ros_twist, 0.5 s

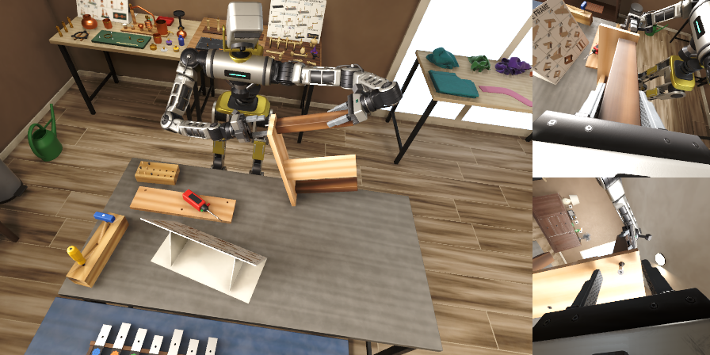R 397 162 1139, 1 94 35, -1 -35 94, 66. L 414 400 1235, -2 -76 -65, -100 1 1, 52. Base. Camera 1281 223 1921, -63 -2 -78, -13 99 8

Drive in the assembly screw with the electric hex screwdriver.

right_twist: {linear: {x: 0.013, y: -0.071, z: -0.039}, angular: {x: -0.04, y: 0.13, z: -0.03}}
right_gripper: {position: 0.066}
left_twist: {linear: {x: 0.000, y: 0.000, z: 0.000}, angular: {x: 0.00, y: 0.00, z: 0.00}}
left_gripper: {position: 0.041}
cmd_vel: {linear: {x: 0.000, y: 0.000}, angular: {z: 0.000}}
